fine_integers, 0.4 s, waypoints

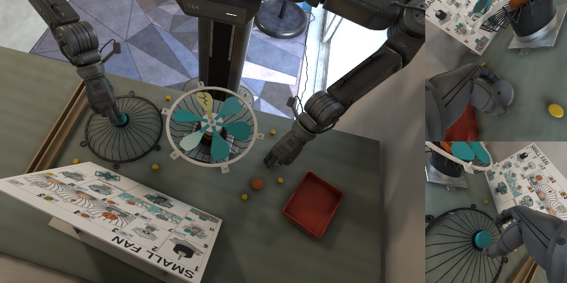R 480 -191 101, 0 0 -100, 81 58 0, 55, tips 12 5 104, 20 73 106, 5 73 105, -8 34 56, -18 33 50. L 467 279 28, 0 0 -100, -84 54 0, 49, tips 13 -6 104, 20 -69 105, 6 -67 105, -8 -34 48, -18 -34 44. Base. Camera 793 144 732, -42 -7 -90, -25 97 4
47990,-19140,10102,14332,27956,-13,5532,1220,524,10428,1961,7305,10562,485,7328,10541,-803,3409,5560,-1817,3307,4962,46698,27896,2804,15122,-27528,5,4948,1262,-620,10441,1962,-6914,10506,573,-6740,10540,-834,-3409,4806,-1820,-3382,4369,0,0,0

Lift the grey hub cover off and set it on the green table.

47970,-19138,10101,14333,27959,-12,5530,1212,528,10428,1956,7299,10565,481,7385,10539,-804,3410,5564,-1735,3320,4986,46711,27890,1147,15127,-27549,9,3497,1351,-2010,10356,1902,-6183,10445,555,-6004,10403,-845,-3379,4860,-1791,-3385,4369,-14,-12,0
